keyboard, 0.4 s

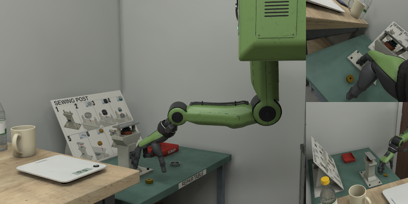R -22 427 1353, 0 100 0, -92 0 38, 94, tips 15 -9 124, 23 99 126, 6 102 125, -10 40 66. Base. Camera 1265, 0 14 99, 100 2 0

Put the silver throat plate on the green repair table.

> a5 r61 w6 i1 e2 x34 thumb 0 13 0 index 0 -11 0 middle 0 -12 0
